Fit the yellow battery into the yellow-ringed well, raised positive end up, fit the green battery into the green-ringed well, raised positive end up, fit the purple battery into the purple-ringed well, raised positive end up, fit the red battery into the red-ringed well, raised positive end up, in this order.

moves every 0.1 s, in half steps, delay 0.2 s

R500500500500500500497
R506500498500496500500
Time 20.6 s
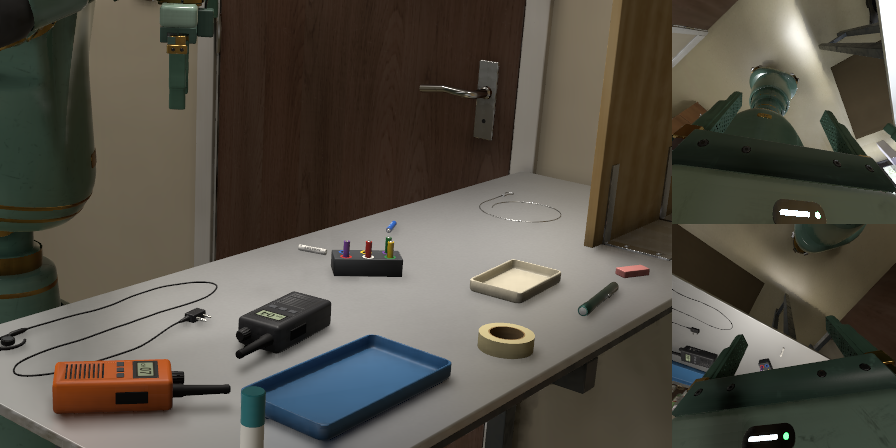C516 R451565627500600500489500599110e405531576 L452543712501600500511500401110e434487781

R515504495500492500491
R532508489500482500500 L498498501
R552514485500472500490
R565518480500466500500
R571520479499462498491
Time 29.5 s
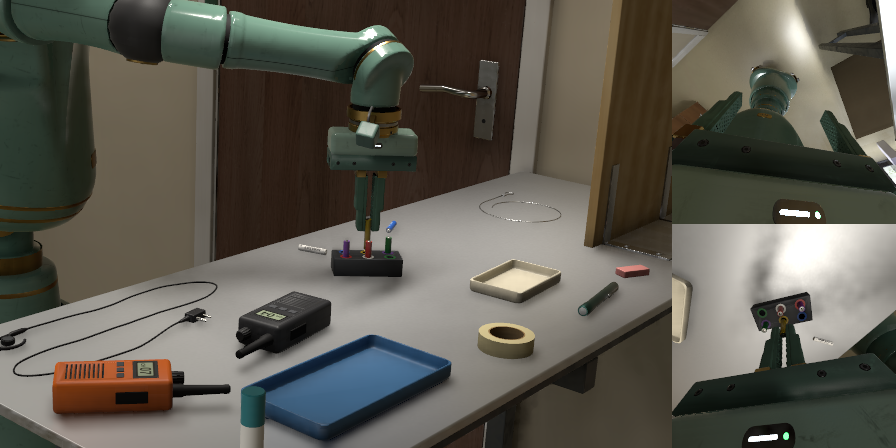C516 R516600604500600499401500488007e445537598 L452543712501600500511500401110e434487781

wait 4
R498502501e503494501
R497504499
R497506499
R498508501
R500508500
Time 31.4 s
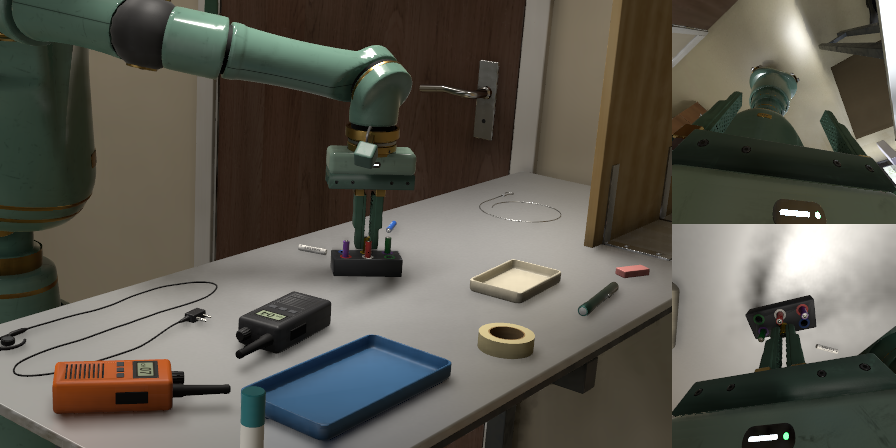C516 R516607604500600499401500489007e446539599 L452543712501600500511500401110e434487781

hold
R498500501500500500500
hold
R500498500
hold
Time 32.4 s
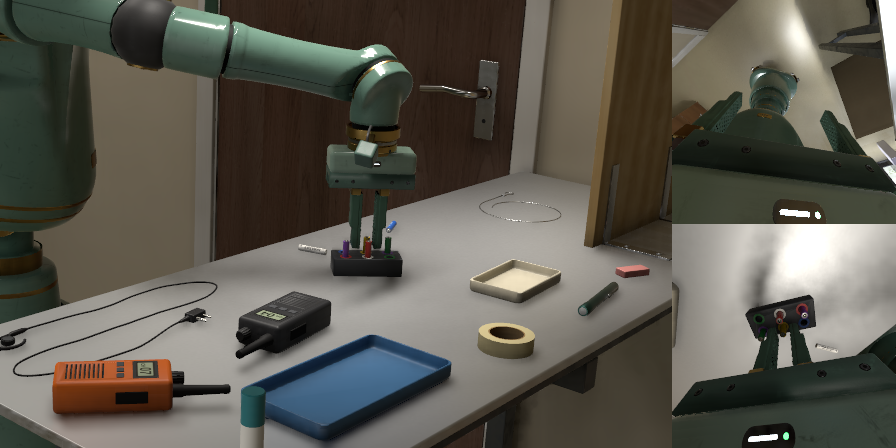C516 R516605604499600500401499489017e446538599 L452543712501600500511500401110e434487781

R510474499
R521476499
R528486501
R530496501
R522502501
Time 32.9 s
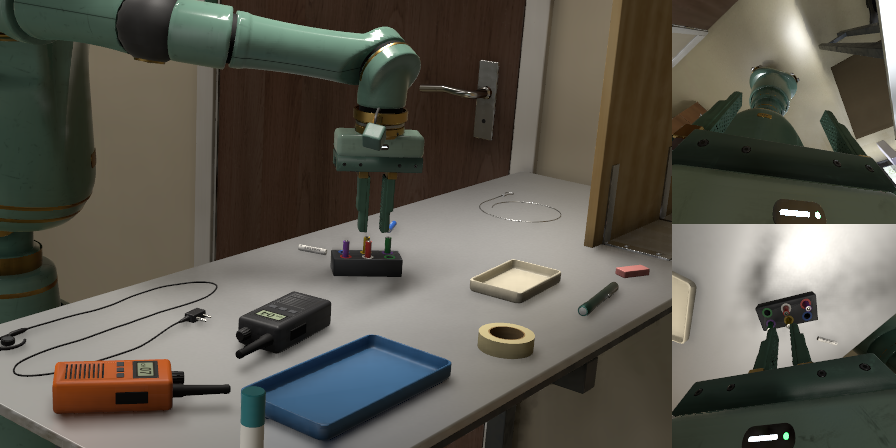C516 R520600604499600500401499489017e449537603 L452543712501600500511500401110e434487781

R513502500
hold
hold
R500498500
hold
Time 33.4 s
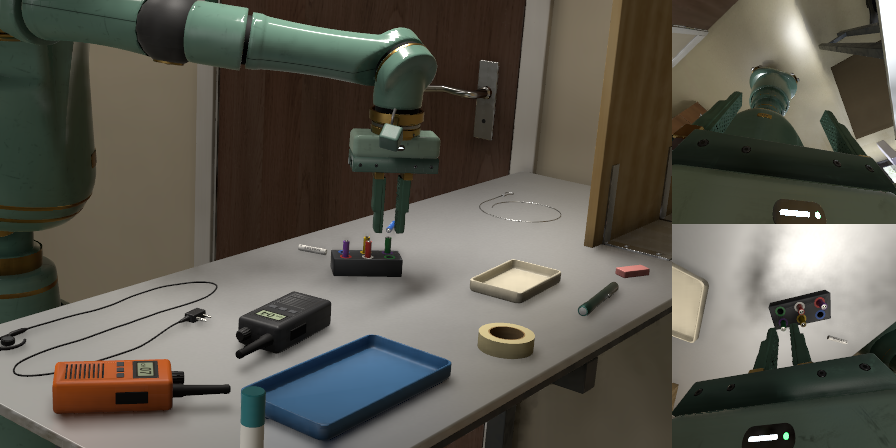C516 R523601604499600500401499489017e452538607 L452543712501600500511500401110e434487781

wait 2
R500508500
R500516500
R498524501
R498524501
R500520500
R500512500
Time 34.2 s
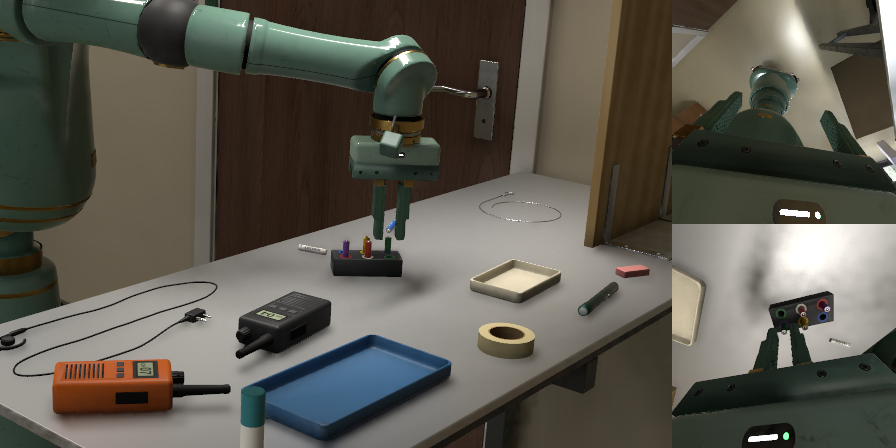C516 R523604604499600500401499489017e452540607 L452543712501600500511500401110e434487781

hold
R498500501
hold
R498498501500500500489
R500498500
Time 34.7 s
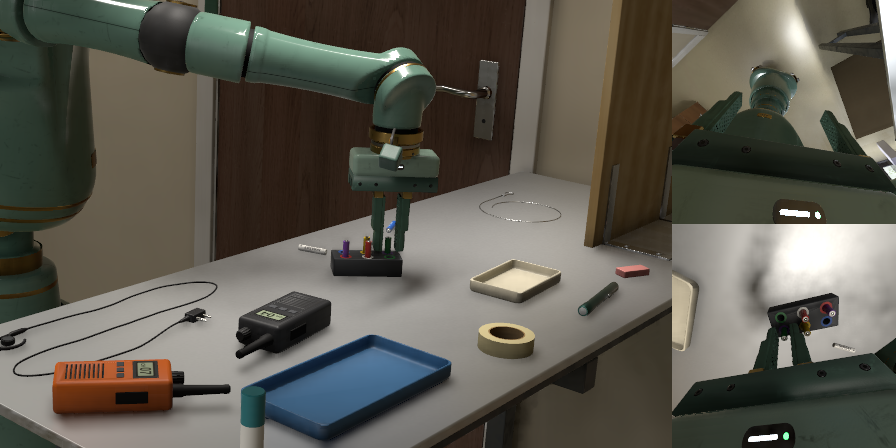C516 R523607604499600500401499489017e452541608 L452543712501600500511500401110e434487781

hold
hold
hold
R498498501499500498497
R498498501499500498504
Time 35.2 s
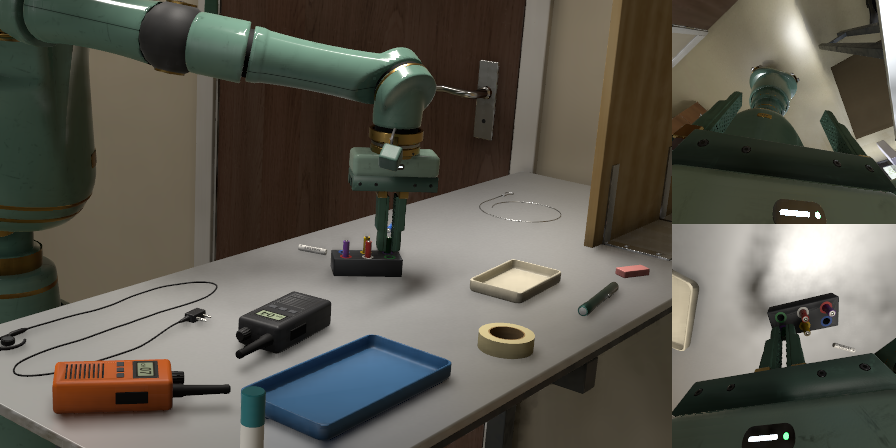C516 R523607604499600500401499489007e453541608 L452543712501600500511500401110e434487781

R498498501500500500500
R500500500
hold
hold
hold
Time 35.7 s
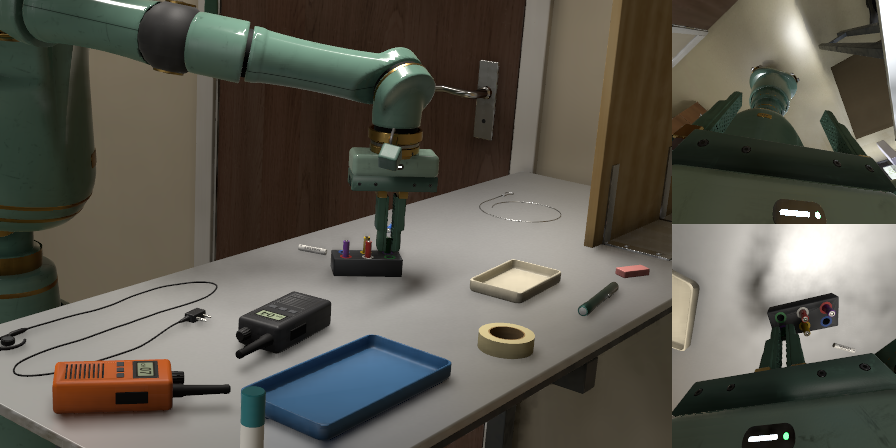C516 R523607604499600499401499489007e452541608 L452543712501600500511500401110e434487781

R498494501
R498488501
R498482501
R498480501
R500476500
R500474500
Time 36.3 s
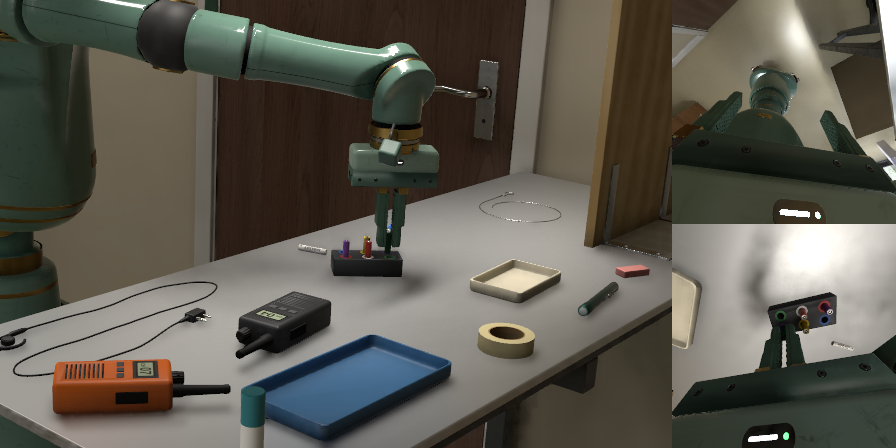C516 R523604604500600499401499489007e452539607 L452543712501600500511500401110e434487781

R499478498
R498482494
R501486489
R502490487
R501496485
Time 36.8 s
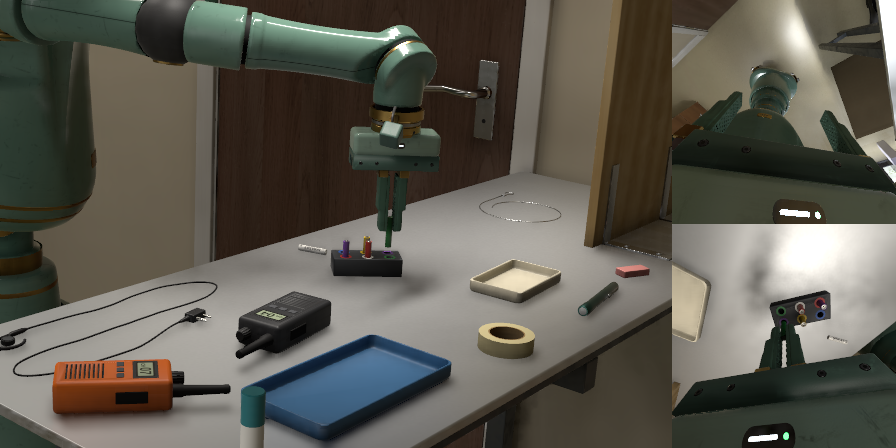C516 R523599603499600500401499489007e452537607 L452543712501600500511500401110e434487781

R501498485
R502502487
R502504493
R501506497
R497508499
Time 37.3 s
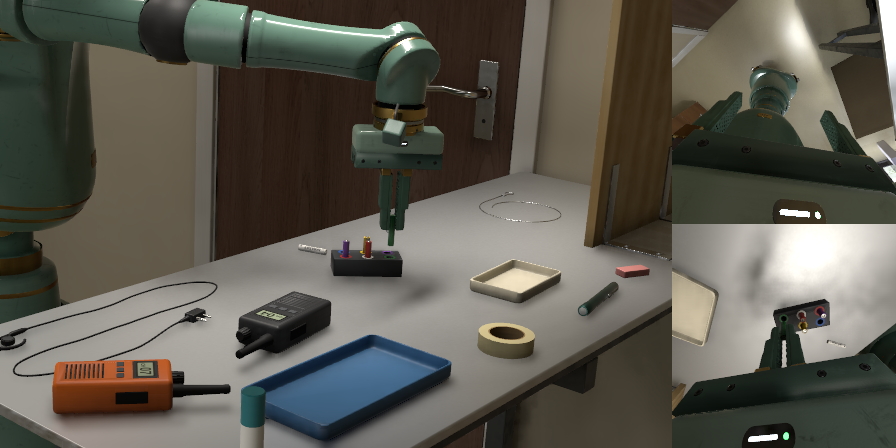C516 R524599599499600500401499489007e453538608 L452543712501600500511500401110e434487781

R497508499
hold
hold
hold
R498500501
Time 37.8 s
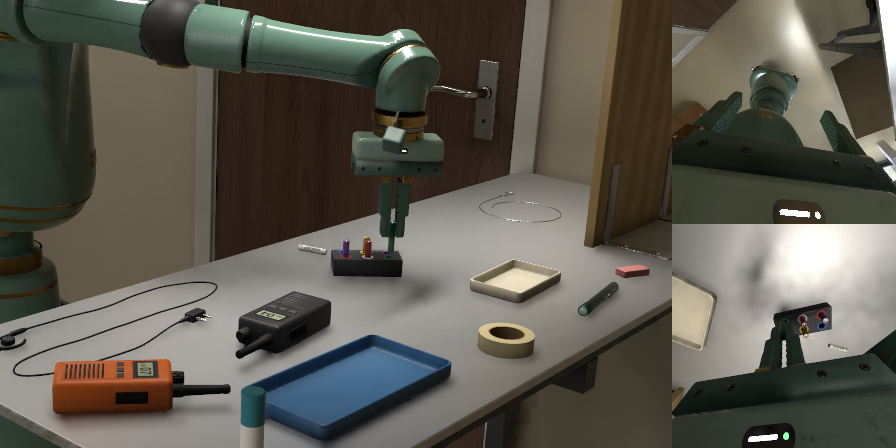C516 R524600599499600500401499489007e453539608 L452543712501600500511500401110e434487781

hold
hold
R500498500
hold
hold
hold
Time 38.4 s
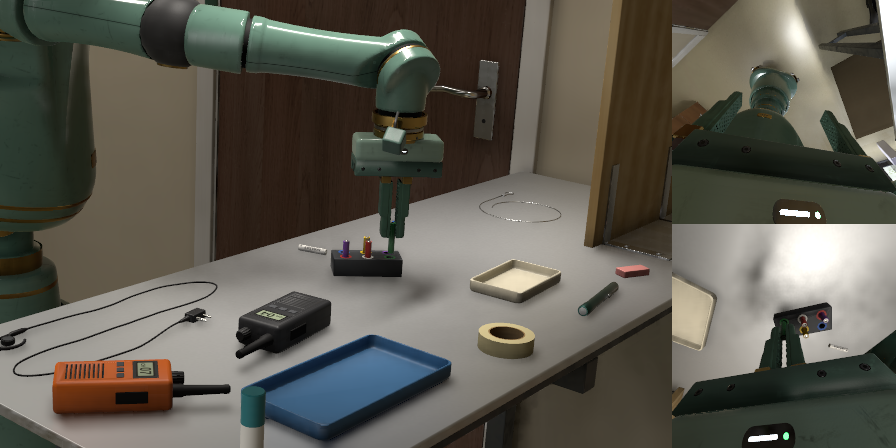C516 R524601599499600500401499489007e453539608 L452543712501600500511500401110e434487781

R499502503
R497504505
R497504503
R498504501
R498506501e503496501
R498506501
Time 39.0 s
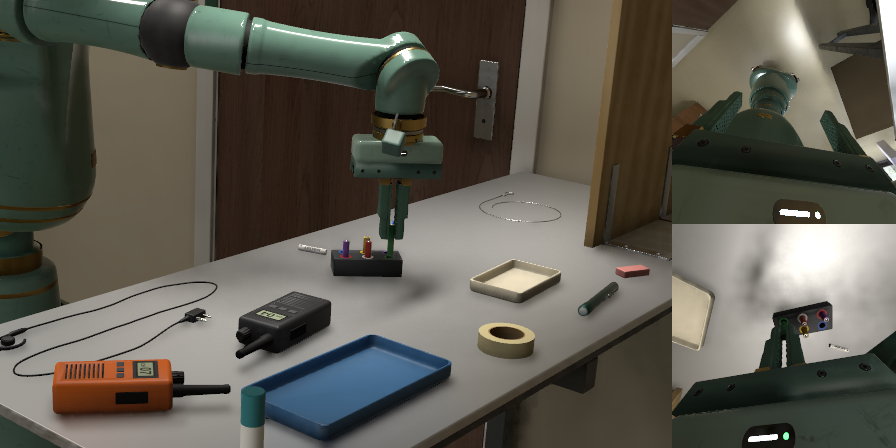C516 R524602599499600500401499489007e453539608 L452543712501600500511500401110e434487781

R498506501
R498510501
R500510500
R500510500
R500510500
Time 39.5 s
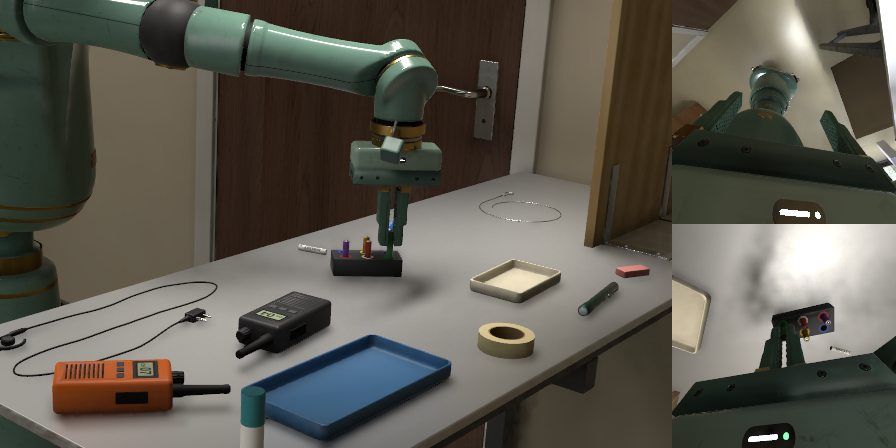C516 R524604599499600500401499489007e453540608 L452543712501600500511500401110e434487781

R498510501
R498510501
R498510501
hold
hold
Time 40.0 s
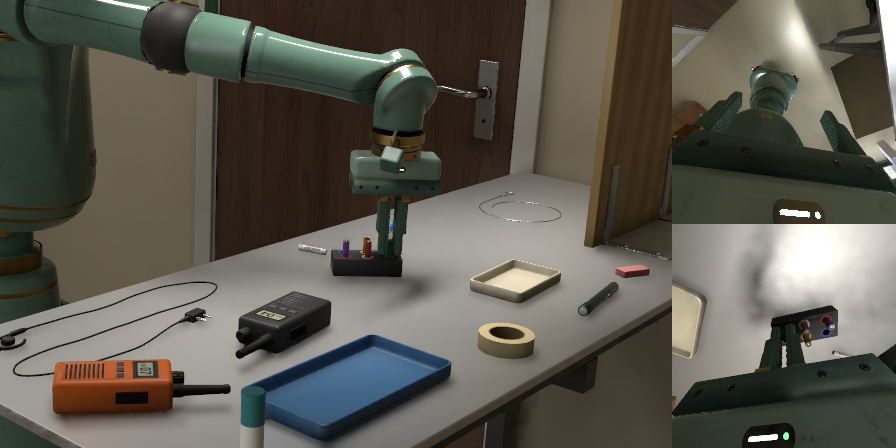C516 R524607599499600499401499489007e453541609 L452543712501600500511500401110e434487781

R500500500500500500510
hold
hold
hold
hold
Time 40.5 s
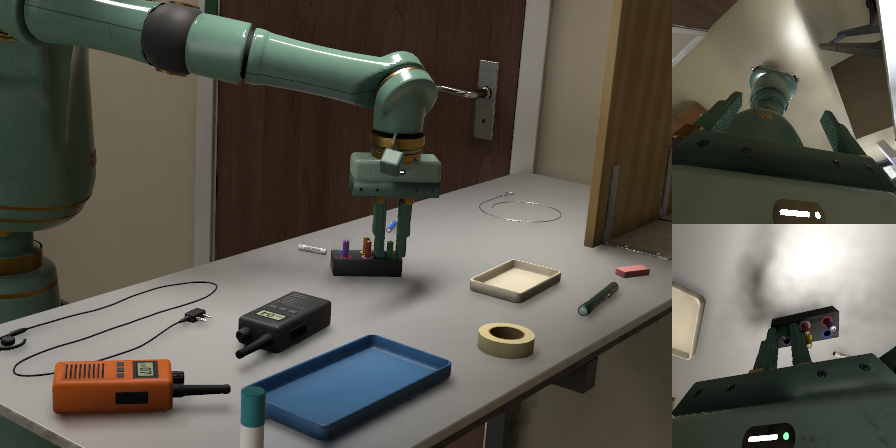C516 R524607599499600499401499489017e453541609 L452543712501600500511500401110e434487781

hold
R498492501
R498484501
R498476501
R497470499
R486470496
R471472495
R456482494
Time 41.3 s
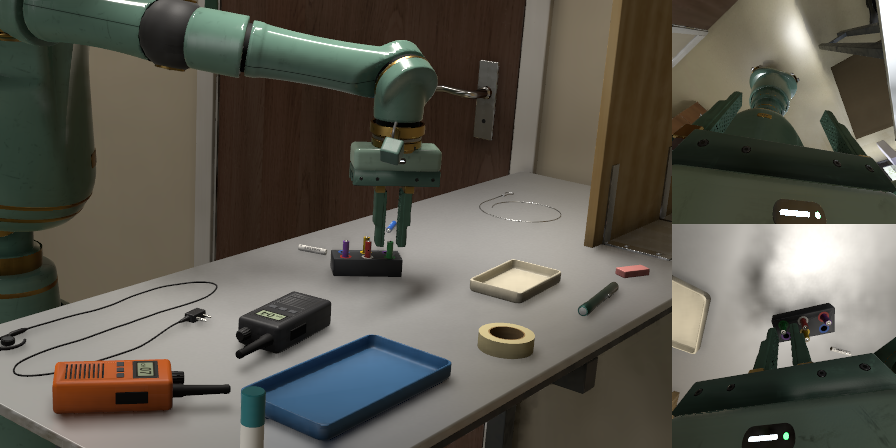C516 R523601599500600499401499489017e451538606 L452543712501600500511500401110e434487781

R447492492
R449502494
R460504494
R473502496
R485500499
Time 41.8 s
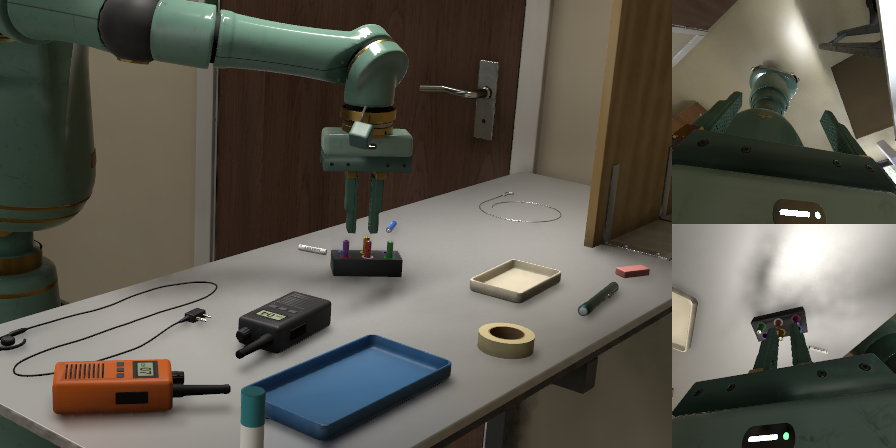C516 R512600598500600499401500489017e440536594 L452543712501600500511500401110e434487781

R492500501
hold
hold
R500498500500502500500
hold
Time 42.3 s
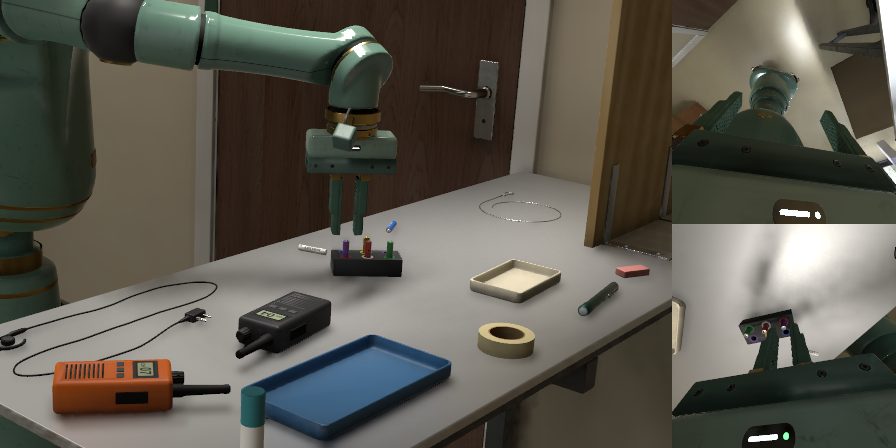C516 R509600597499600499401499489017e438536592 L452543712501600500511500401110e434487781

hold
R498500501
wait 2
R500508500
R500518500500498500500e503500503
R498524501
R498526501
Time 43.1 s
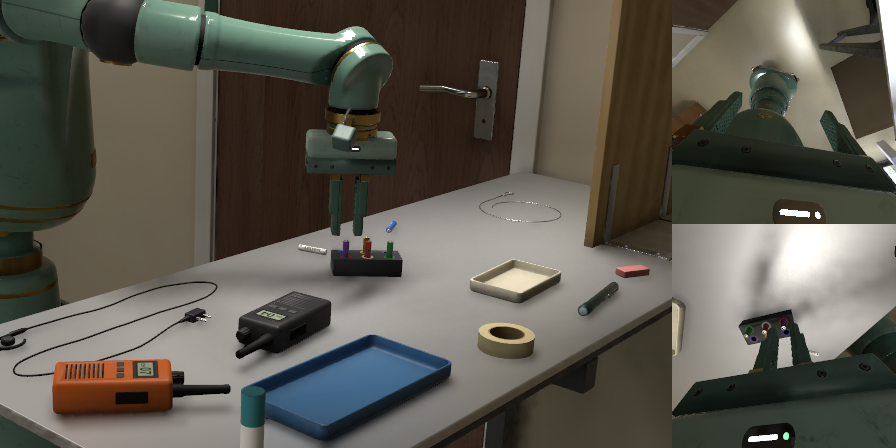C516 R509602597499600499401499489017e439537592 L452543712501600500511500401110e434487781

R498522501
R498514501
hold
R500500500
hold
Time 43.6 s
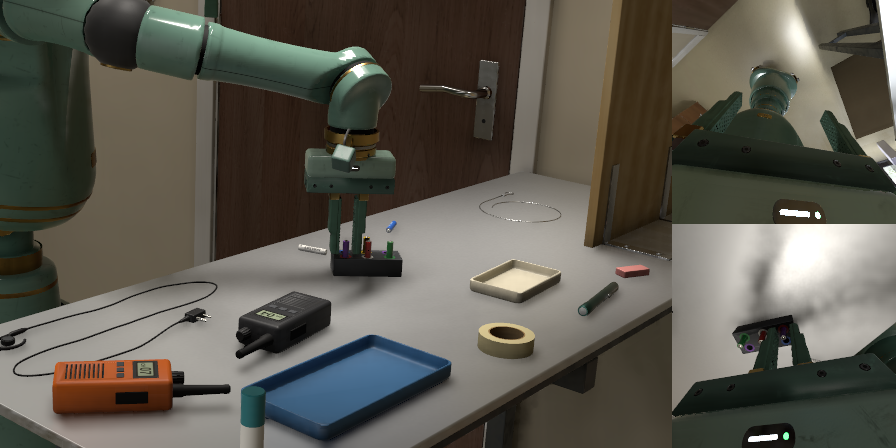C516 R509607597499600499401499489017e439538593 L452543712501600500511500401110e434487781

R500498500500500500489
hold
R498498501
hold
R498500501500500500497
